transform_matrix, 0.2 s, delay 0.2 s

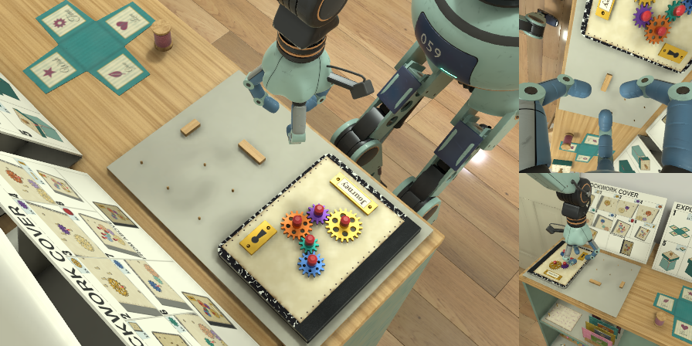R 450 38 939, 1 0 -100, 100 -4 1, 38, tips 0 -27 133, 23 14 132, -23 13 132. Camera 839 442 1713, -33 -39 -86, -80 60 3
matrix: 0.042 0.999 0.013 0.450 0.999 -0.042 -0.004 0.038 -0.003 0.013 -1.000 0.939; gripper: 0.038; thumb: 0.000 -0.027 0.133; index: 0.023 0.014 0.132; middle: -0.023 0.013 0.132

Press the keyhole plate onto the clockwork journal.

matrix: -0.006 1.000 0.011 0.420 1.000 0.006 -0.005 0.015 -0.005 0.011 -1.000 0.943; gripper: 0.037; thumb: 0.000 -0.026 0.132; index: 0.024 0.013 0.132; middle: -0.022 0.013 0.132
